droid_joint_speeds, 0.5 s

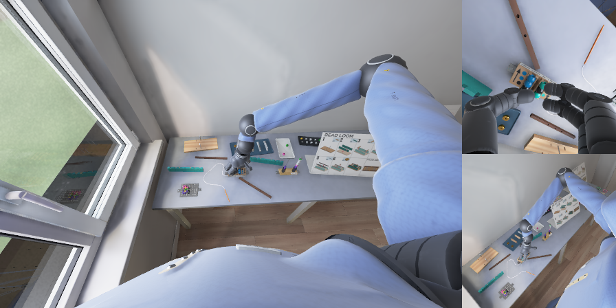R joints 89 32 -119 119 -56 -22 55, 611 -86 72, 14 11 -98, -45 89 3, 14, tips 0 -19 159, 15 17 160, -15 17 160. Torso joints 721. Camera 131 -12 847, 61 -5 -79, -9 -100 0

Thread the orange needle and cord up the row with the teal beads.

[0.08, -0.13, -0.10, 0.05, 0.00, 0.04, -0.98, 0.91, 0.000, 0.000, 0.000, 0.000, 0.000, 0.000, 0.000, 0.000, 0.000, -0.009]
